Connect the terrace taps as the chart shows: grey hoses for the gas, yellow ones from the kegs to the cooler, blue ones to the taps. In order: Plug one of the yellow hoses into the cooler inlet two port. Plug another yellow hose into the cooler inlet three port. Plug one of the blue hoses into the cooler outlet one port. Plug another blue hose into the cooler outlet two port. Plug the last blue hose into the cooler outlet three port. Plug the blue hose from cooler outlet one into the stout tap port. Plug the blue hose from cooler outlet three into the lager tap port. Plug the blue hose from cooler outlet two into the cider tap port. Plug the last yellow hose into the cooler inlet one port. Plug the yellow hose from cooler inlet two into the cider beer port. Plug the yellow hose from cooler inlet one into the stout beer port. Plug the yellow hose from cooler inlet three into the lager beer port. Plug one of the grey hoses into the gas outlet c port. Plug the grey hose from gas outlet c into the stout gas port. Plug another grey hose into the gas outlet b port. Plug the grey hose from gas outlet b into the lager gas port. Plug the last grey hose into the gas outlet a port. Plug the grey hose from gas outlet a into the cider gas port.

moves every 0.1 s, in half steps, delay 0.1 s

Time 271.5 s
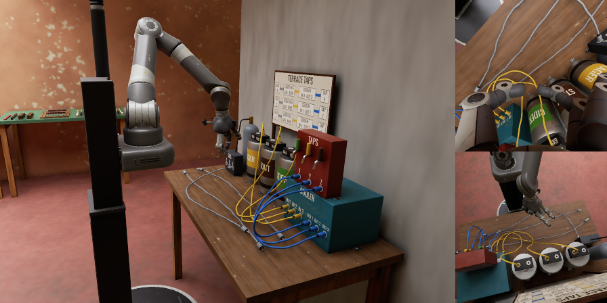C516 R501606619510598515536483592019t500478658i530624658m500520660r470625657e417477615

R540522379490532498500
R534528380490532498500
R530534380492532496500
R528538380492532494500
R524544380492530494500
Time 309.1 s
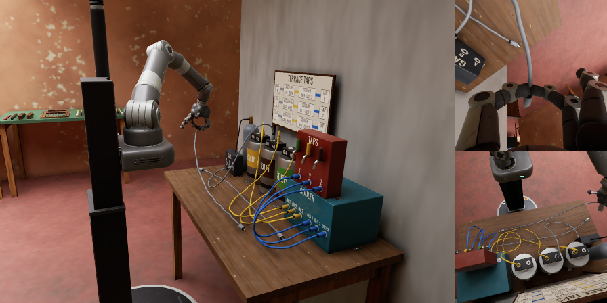C516 R460607737487593535408476530000t500487659i530595676m500506659r470595677e421500637

R531610464484550484500
R533618460482550484500
R533622458480550484500
R535620460480550482500
R533616460482548482500
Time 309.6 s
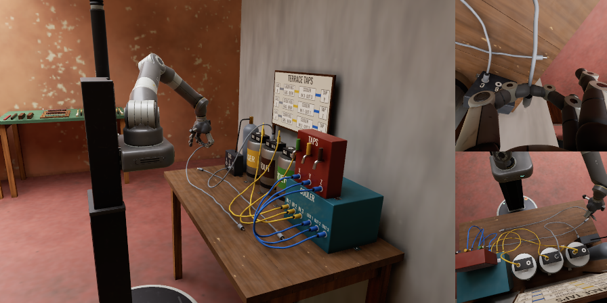C516 R468634728511597520428493569000t500487659i530594676m500506659r470595677e410515646

R532606464484544484500
R542588479486534488500e510596522
R550568495492522492500e534580518
R548542503496512496500
R536522506
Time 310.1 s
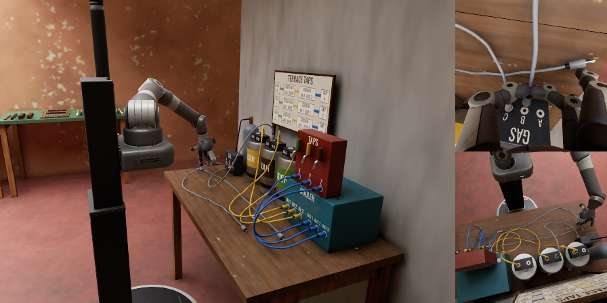C516 R480660721527596500458512590000t500487659i530594676m500505659r470595677e409543654

R520506506
R508502502t500516489i500499501m500478485r500498500
Rt500513492i500495502m500483489r500496501
R500500500t500510494i500496502m500487493r500496501
Ri500499500r500499500
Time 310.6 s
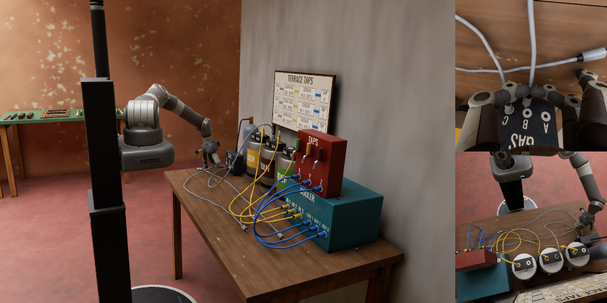C516 R485663722527596499459513590000t500486659i530593677m500506659r470592677e413548655

Ri500502499r500502500
Ri500503499r500503499
hold
hold
Ri500501500
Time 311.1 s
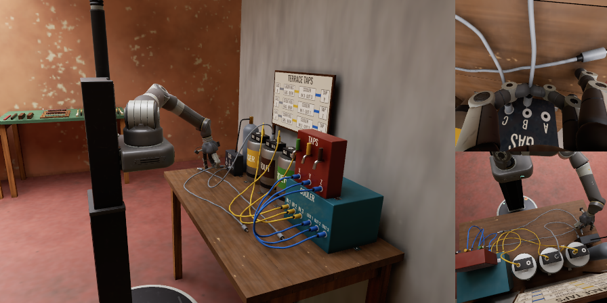C516 R485663722527596499459513590000t500486659i530593677m500506660r470593677e413548655

Rr500501500
R502498500
R510496502498496502500
R518494506496492504500
R522494506496492506500t500511493m500485491
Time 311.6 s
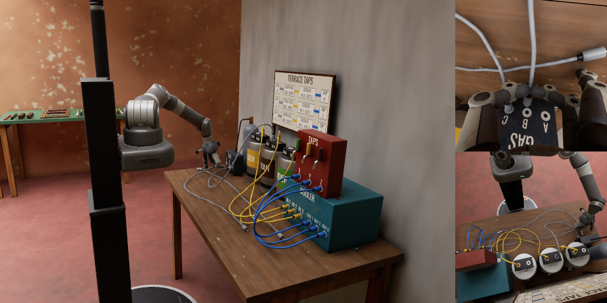C516 R486663722527596499458513590000t500486659i530595677m500506660r470595677e415548655

R522494506496492506500
R516498506m500486492
R514504504t500512492m500484490
R512508504t500510493m500487492
R512506506
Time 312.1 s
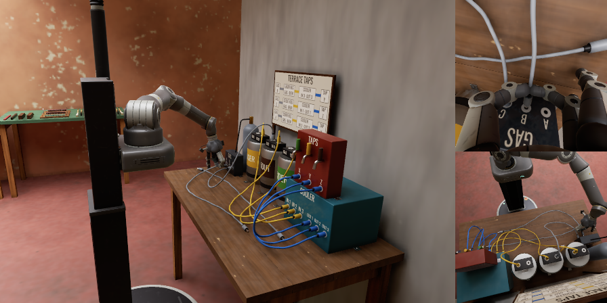C516 R491662724524597497453514587000t500486659i530595677m500506660r470594677e422550655

R514502506t500510494
R520498504t500512492m500484490
R518498502t500514491m500481488
Rt500515490m500479486
R514498502t500517489m500477484
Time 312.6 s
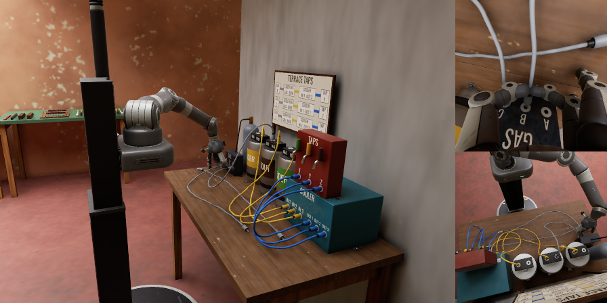C516 R492663725523597497453514587000t500486659i530595677m500506659r470594677e425552655

Rt500518488m500475482
Rt500519487m500474481
hold
R512498500
R506498498m500474482
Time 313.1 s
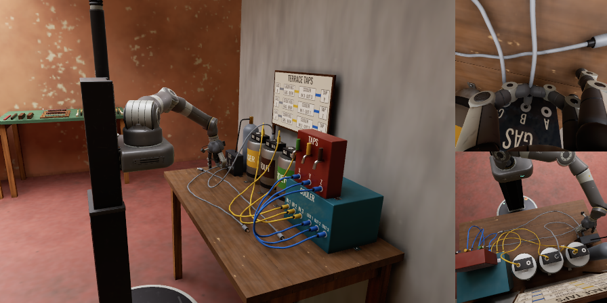C516 R492663725524597497453514587000t500487659i530595677m500506658r470594677e425552655

R500498496
R494500494
R490498494
R488492496
R492486496t500516489i500499500m500478486r500498500
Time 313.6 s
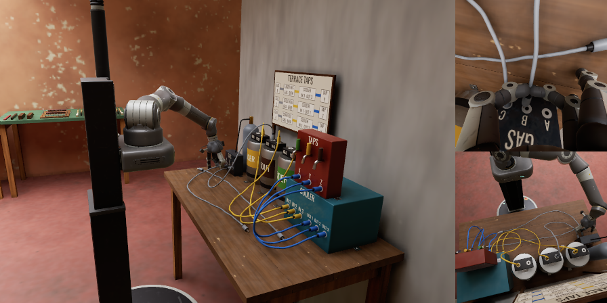C516 R491663724524597497453514587000t500487659i530595677m500506658r470594677e422550655

R502492498t500513492i500497501m500483490r500496502
R510502502t500509494i500497501m500487494r500496501
R512508504r500499500
R512506504i500501500m500487493r500502499
R514500506500498500500i500502499
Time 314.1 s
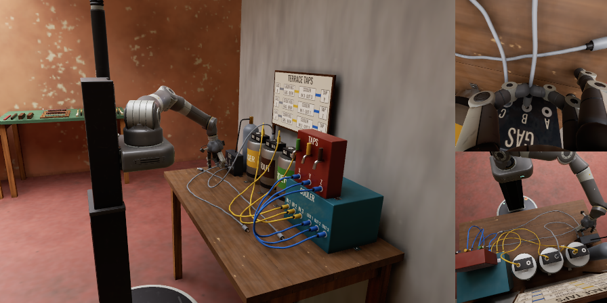C516 R491663724523597497453514587000t500486659i530592678m500506659r470591678e423550655

R518498506t500512492m500484491r500503499
R518498502t500514491m500482489
Rt500515490i500501499m500479487
R516498498t500517488m500477484
R516498498500502500500t500518487m500475482
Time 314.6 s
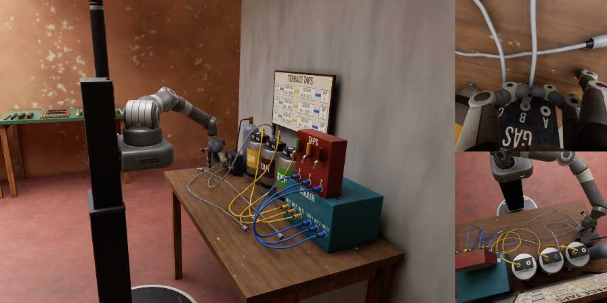C516 R492662725523597497452514587000t500487659i530594676m500506659r470594677e424552655

Rt500519486m500474481
hold
Rm500474482
Rt500518487
R516500500
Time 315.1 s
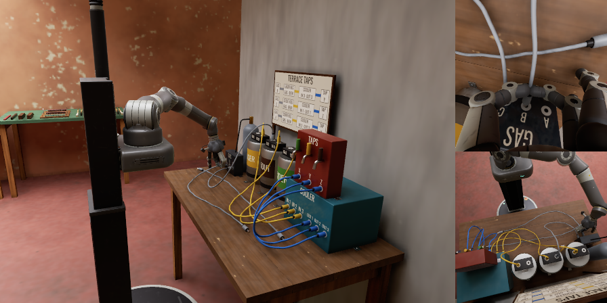C516 R492662725524597497452514587000t500487659i530594676m500506658r470594677e424552655

R514500500
R508498498
R500498494
R494498492
R490498494
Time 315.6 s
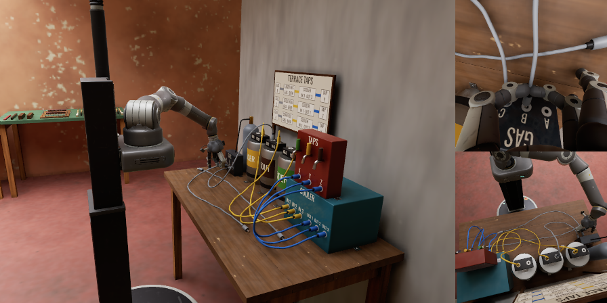C516 R491662724524597497453514587000t500487659i530594676m500506659r470594677e423551655

R490500498
R490500500t500515490i500499501m500477485r500499500
R500502502t500512492i500495502m500482489r500496502
R508506504t500509495m500487493
R514508504i500499501r500499500
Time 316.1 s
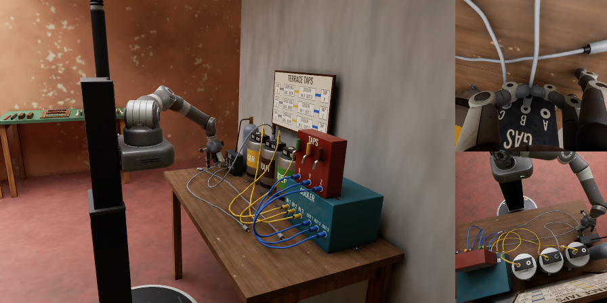C516 R490663724524597497453514587000t500487659i530591677m500506660r470592678e422550655

R514506504i500502499r500502499
R514502506i500503499m500486492
R518498506t500511493m500484490r500503499
R518496502t500513491i500502499m500481487
R516496500t500515490m500478485
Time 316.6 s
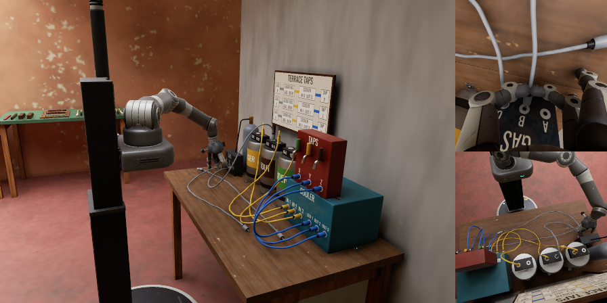C516 R492664726523597497452514587000t500487659i530593677m500506660r470593677e425554655

Rt500516489m500476484
R514498502t500518488m500474482
Rt500518487m500473480
R506498498m500473481
R500498496
R494498494
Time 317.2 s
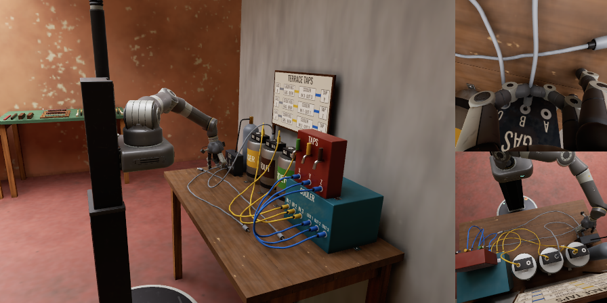C516 R492664725524597497453514587000t500487658i530594676m500506659r470594677e424553655

R490498494
R490492496
R492486496t500517489m500475483
R496482498t500514491i500497501m500480487r500497501
R498484500t500511493i500495502m500485491r500495502
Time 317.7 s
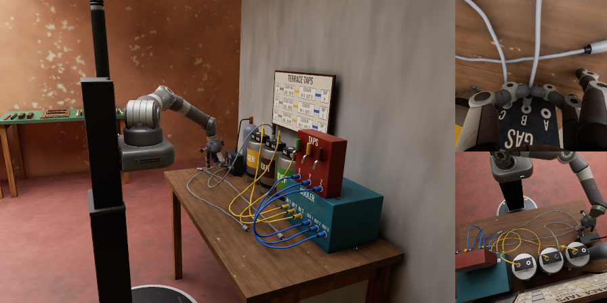C516 R490662724523597497453514587000t500487659i530594676m500506659r470594677e421550655

R504494500t500509494i500497501m500487493r500498501
R510504502i500501500r500501500
R514508504r500503499
R514506504i500503499
R514502504r500502499
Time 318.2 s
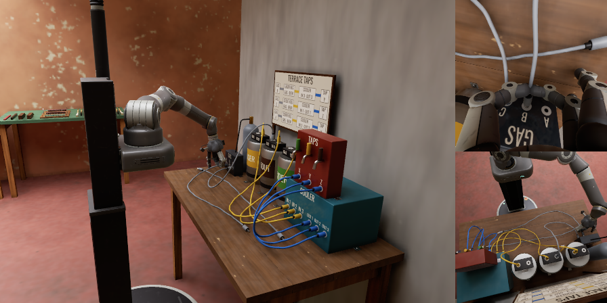C516 R492662725523597497453514587000t500487659i530593677m500506660r470593677e423551655

R512498506
R512498504t500511493m500485491
Rt500512492i500501500m500483489
Rt500514491m500480487
R508498500t500516490m500478485
R510498500t500518488m500474482
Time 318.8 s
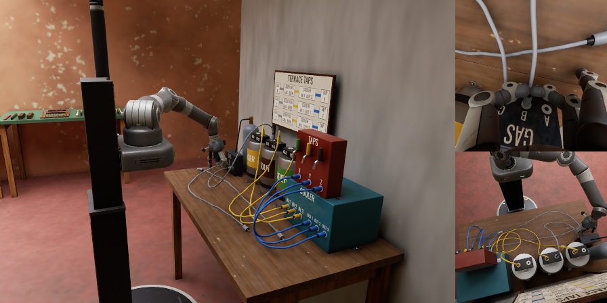C516 R493662725523597497453514587000t500487659i530595676m500506659r470594677e425552655

R518500502t500518487m500473481
R524502506t500518487
R530502508
R530502510
R532496508
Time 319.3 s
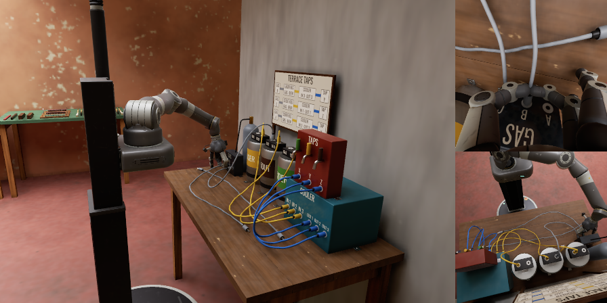C516 R496663727523597497453514587000t500487659i530595677m500506659r470594677e429555655

R532494508
R526492508
hold
hold
R518492504
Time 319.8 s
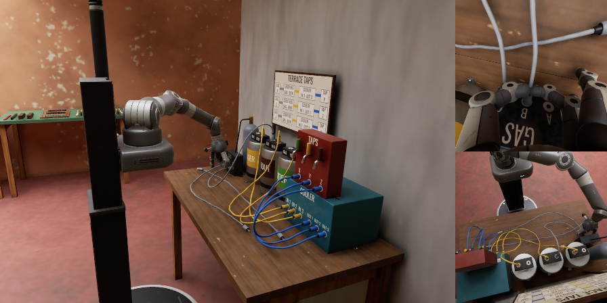C516 R496663727523597497453514587000t500487659i530595677m500506659r470594677e430556655

R508494500
R502496496
R498496494
R500498496e498488502
R500498498e506494500
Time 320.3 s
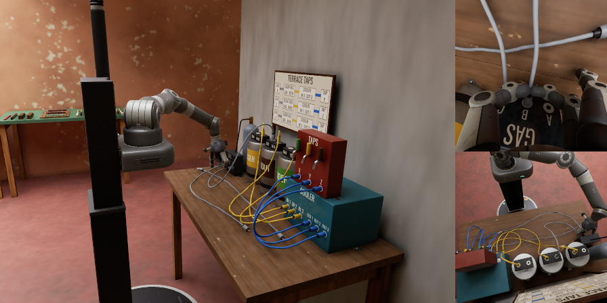C516 R495663726524597497453514587000t500487659i530595677m500506659r470594677e427554655

Re504496498
hold
hold
R498496498
R492498496
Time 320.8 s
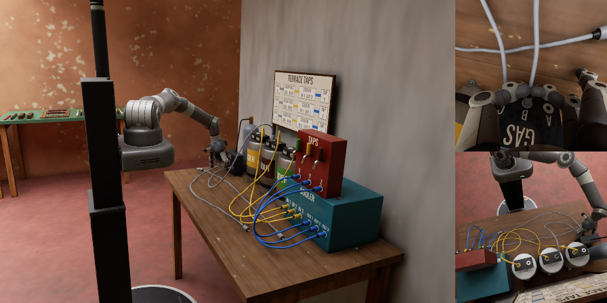C516 R495663726524597497453514587000t500487659i530595677m500506659r470594677e427553655

R492498496
hold
hold
R514496506
R532496512
R530494512
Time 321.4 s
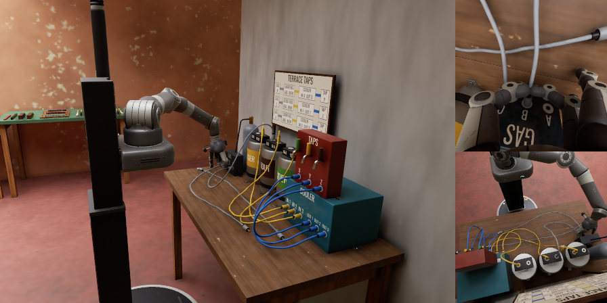C516 R496663727523597497453514587000t500487659i530595677m500506659r470594677e430555655

R524492508
R524492506
R522492504
R510496498
R496498492
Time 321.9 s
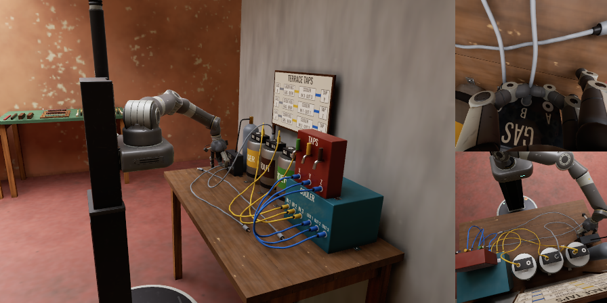C516 R496662727523597497453514587000t500487659i530595677m500506659r470594677e430555654

R496498494
hold
R504498498
R502498500
R502498500
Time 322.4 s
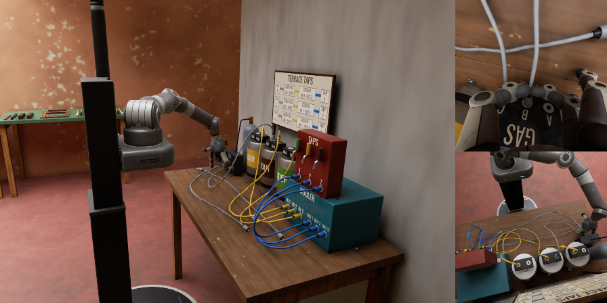C516 R495663726523597497453514587000t500487659i530595677m500506659r470594677e428553655

hold
hold
R502494500m500474481
R498486500t500512491i500508496m500482488r500508496
R488466498t500500496i500517491m500500496r500519490
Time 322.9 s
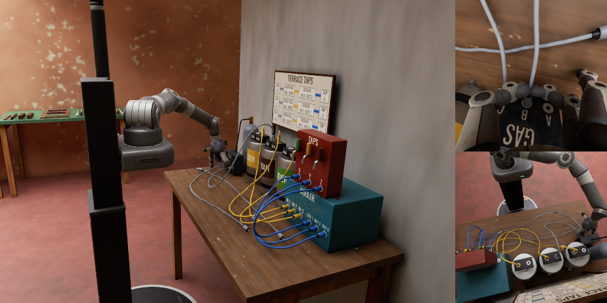C516 R495662726523597497453514587000t500487659i530595677m500506659r470594677e428553655

R474446496t500492499i500528482m500512501r500522487
R442426485t500492499m500513500r500517488
R418422471t500493501i500511491r500511491
R419424451500506498500i500504496m500505500r500509492e410400475
R437424429500512498500i500504496m500501500r500506495e416400465
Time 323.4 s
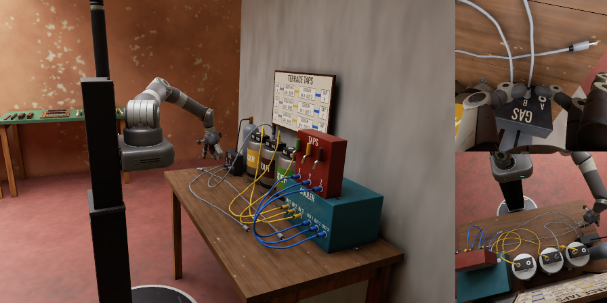C516 R482646722524597498453513587017t500479658i530621660m500519660r470620661e409532652

R471424408500520500500
R502428394502528500500i500503497
R516430390502530500500i500503497
R518430388502530502500
R518430388502530500500i500503497
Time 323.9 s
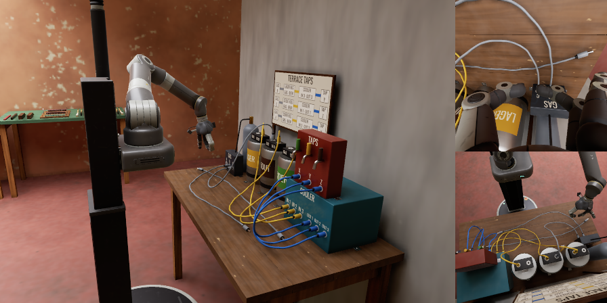C516 R478628698524597497470510595018t500478658i530620661m500520660r470625657e398512642

R520434386502532500500e487430448
R522442384502532500500e493436450
R528450382502532500500i500503497e497444454
R534458378502534500500
R538468377504536500500i500503497
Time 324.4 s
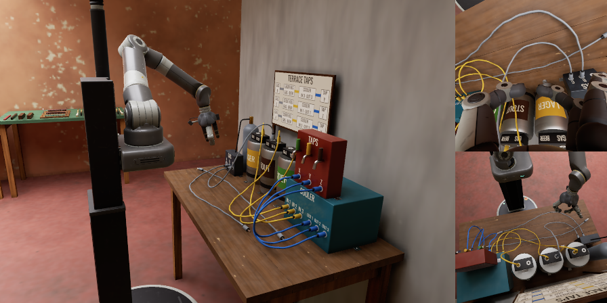C516 R483610667523597495499505600018t500478658i530618663m500520660r470625657e395492627

R542478377504536498500i500503497
R546488377504536498500e524474478
R550496377504536500500i500505496e536478487
R552502377504536500500e544484493
R548508379504536498500i500506495e550486497
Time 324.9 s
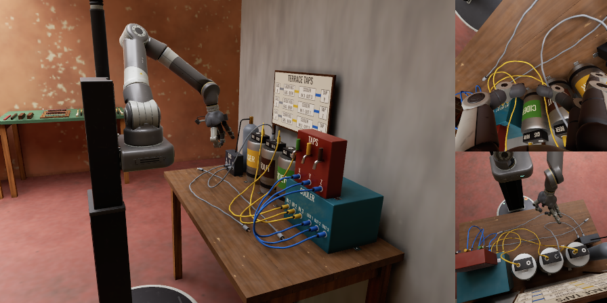C516 R495605634521598494532499595018t500478658i530616664m500520660r470625657e401482619

R546512379504536498500i500505496e558488497
R546516377504536498500i500504496e568490497
R546518377504534498500e576492495
R540522381504534500500i500502498e584494493
R538524383504534500500e586512509
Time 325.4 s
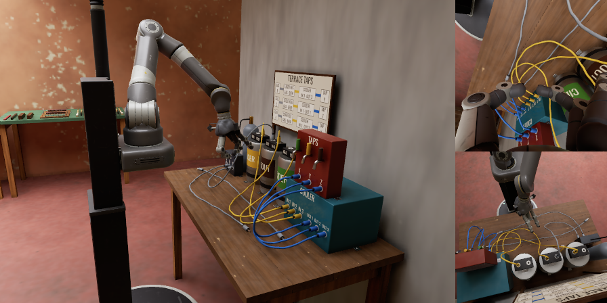C516 R508609600519598492562494579018t500478658i530623658m500520660r470625657e419478617

R538528383504534498500e586540535
R538532383504534498500e595562549
R533544396504528498500e605576547
R529560414504524498500e612564520
R519586440502516498500e610556498
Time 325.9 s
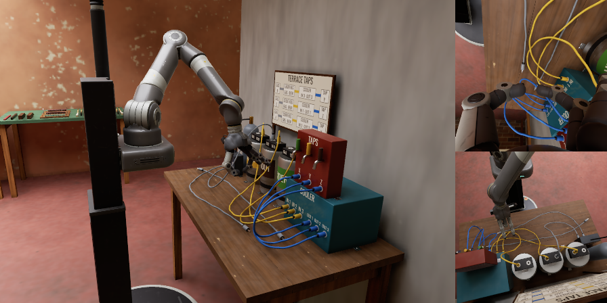C516 R517618568516598492583491555018t500478658i530625657m500520660r470625657e446490625

R510610466500508498500e600564495
R502620488500504498500e586576503
R500614500e570582509
R498592504e548570509
R498562504e528550506
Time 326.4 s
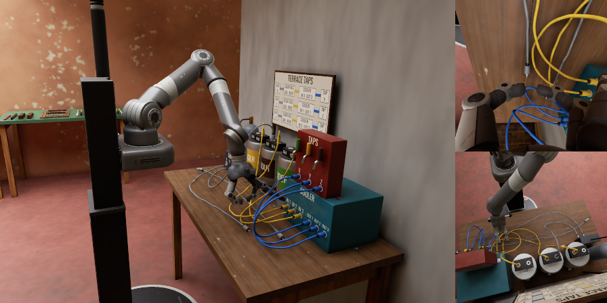C516 R521647559516598491588490547018t500478658i530624657m500520660r470625657e473510625

R500532504
R500512504
R498504502
hold
hold
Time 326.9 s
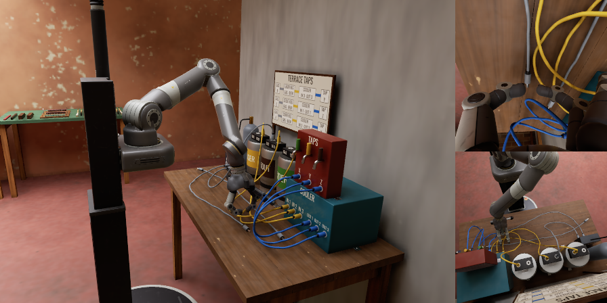C516 R520656559517598491587490548018t500478658i530624657m500520660r470625657e477517626

R502502500
R504514494
R506530488
R510546482502500502500
R512554480e540554489
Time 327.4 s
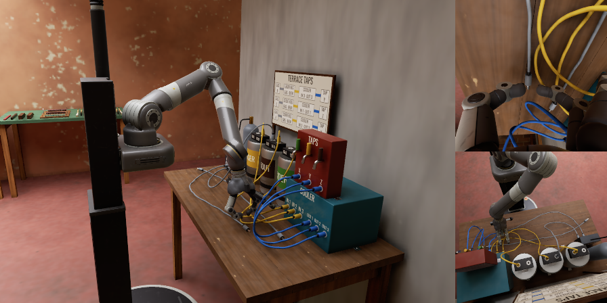C516 R521661558516598491587490548018t500478658i530624657m500520660r470625657e480520626

R508548486e528552496
R498536494e516538500
R486522492e508524500
R474510486e504516500
R470494484e500502500
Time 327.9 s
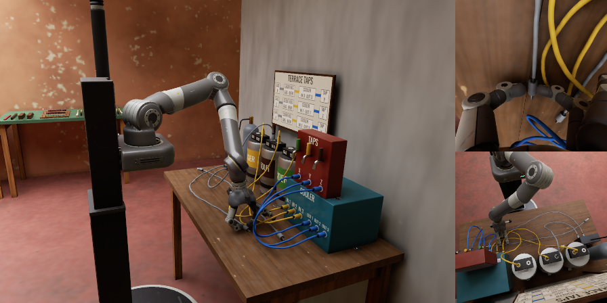C516 R521671554515598492587490548018t500478658i530624657m500520660r470625657e487532624

R472480488e494486502
R480462504500506500500e480462504
R488452520500512500500e470440504
R492460522500514500500e472446502
R496476518500510500500e478466504
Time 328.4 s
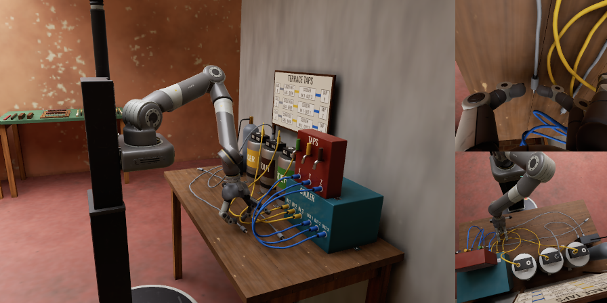C516 R515663555516598492590489543018t500478658i530624657m500520660r470625657e483524625

R498488510e488484502
R500496504500502502500e496494500
hold
hold
hold
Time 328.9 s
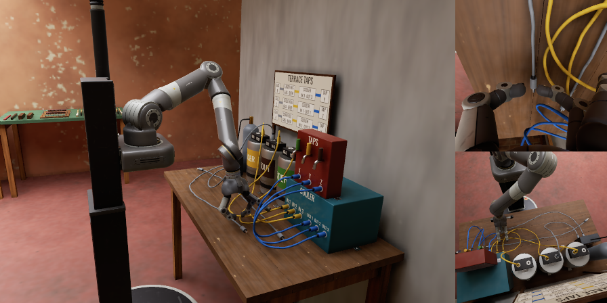C516 R515660557515598491591490539018t500478658i530624657m500520660r470625657e480520625

R504514500500498500500
R508530502500496500500
R510544502502494500500
R510550502502494498500e520552504
R506542500e514546506
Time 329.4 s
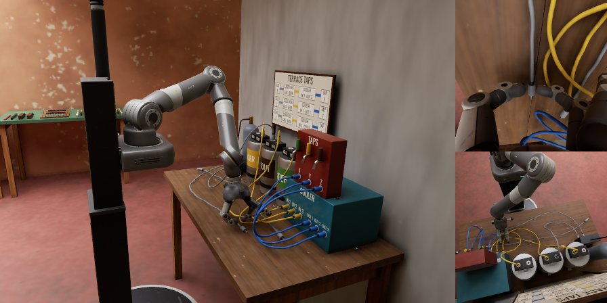C516 R516668557515599492590490542018t500478658i530624657m500520660r470625657e483525625

R502530502500498500500e508530504
R500514500
hold
hold
hold
